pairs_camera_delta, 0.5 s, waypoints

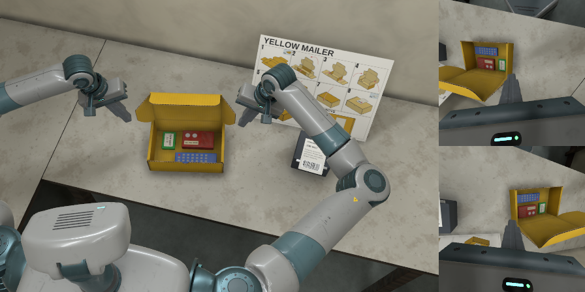R 71 -74 1398, -31 36 88, -92 -36 -17, 0. L -282 -88 1402, 30 39 87, -94 28 19, 0. Base. Camera 1396, 1 -46 -89

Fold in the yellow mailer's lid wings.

R: position x=-17 y=-60 z=+19 rotation rx=-0.1 ry=+0.1 rz=-0.1 | L: position x=+23 y=-59 z=+18 rotation rx=-0.1 ry=-0.1 rz=+0.1 | base forward=+0 left=+0 turn_left=+0.0
